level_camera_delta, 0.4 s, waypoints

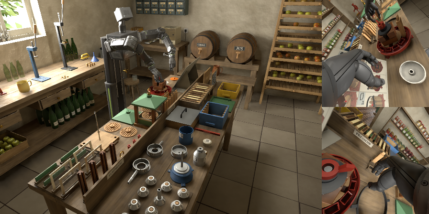R -37 730 1851, 0 100 2, 82 1 -57, 27, tips 12 19 104, 19 59 106, 5 60 105, -8 34 55, -18 32 50. L 91 728 2155, 0 100 0, -3 0 100, 47, tips 12 -9 105, 20 -68 105, 5 -69 106, -8 -34 56, -18 -33 50. Base. Camera 907, -1 47 88, 100 2 0

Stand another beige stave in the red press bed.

R580520359498484500499t500500500i500500500m500500500r500500499l500500500 L500500500500500500501t500500500i500500500r500500500l500500500 B500500500
